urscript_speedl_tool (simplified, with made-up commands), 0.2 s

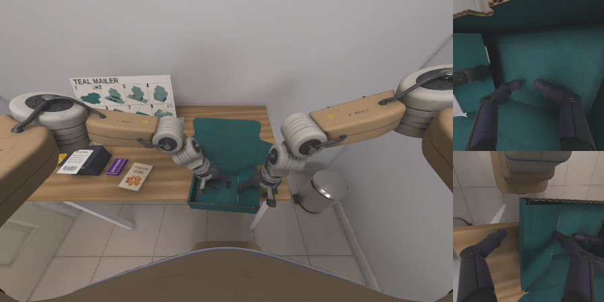R 99 530 220, -20 98 2, -98 -20 7, 79, tips 0 -46 146, 0 50 147. L -18 552 258, 41 91 -3, -91 41 7, 21, tips 0 17 144, 0 -20 147. Base. Head 0 52. Camera 1435, 0 79 62, 100 0 0

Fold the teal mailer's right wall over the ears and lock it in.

right: speedl(in_tool([0.015, 0.002, 0.009, 0.10, -0.01, -0.01]), a=5)
right: rq_move(115)
right: set_thumb([0.000, 0.008, 0.000])
right: set_index([0.000, -0.008, 0.000])
left: speedl(in_tool([0.000, 0.000, 0.000, 0.00, 0.00, 0.00]), a=5)
left: rq_move(155)
left: set_thumb([0.000, 0.000, 0.000])
left: set_index([0.000, 0.000, 0.000])
set_base([0.000, 0.000, 0.00])
set_head([0.00, 0.00])
